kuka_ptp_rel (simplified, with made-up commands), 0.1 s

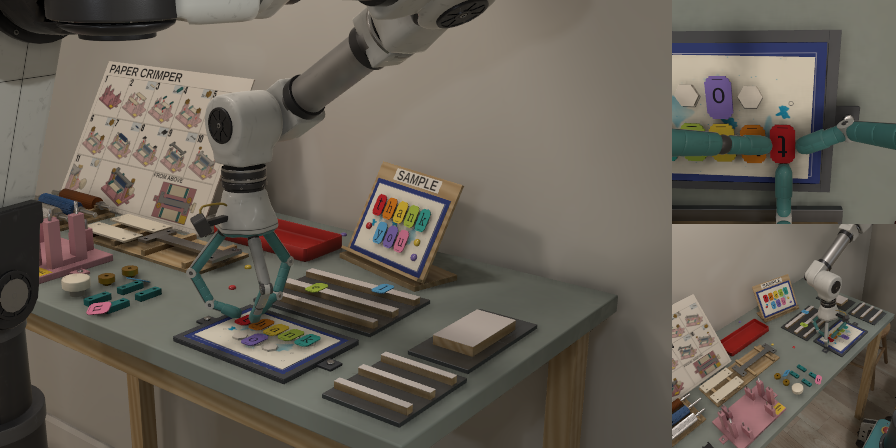R joints 91 20 -123 97 -93 59 -155, 417 -25 -8, -2 -4 -100, 60 80 -4, 22, tips 0 -19 167, 16 9 167, -14 8 167. Torso joints 455. Base. Camera -518 -753 510, 81 51 -29, 53 -85 0

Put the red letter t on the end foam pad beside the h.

GRIP(27.2)
SET_index({index_x 1.3, index_y 0.6, index_z 0.1})
SET_middle({middle_x -1.2, middle_y 0.7, middle_z 0.0})
